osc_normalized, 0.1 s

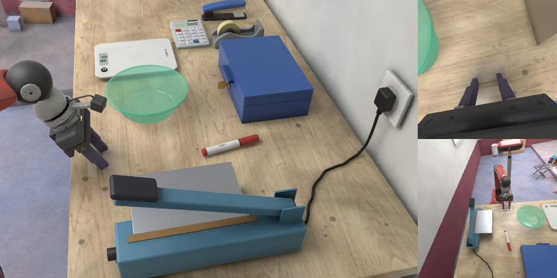R 559 67 796, 42 0 -91, -1 -100 0, 40. Camera 639 -589 1443, 17 70 -69, 98 -21 2

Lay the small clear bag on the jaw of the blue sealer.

[0.002, 0.001, -0.003, 0.000, 0.000, 0.000, 0.27]
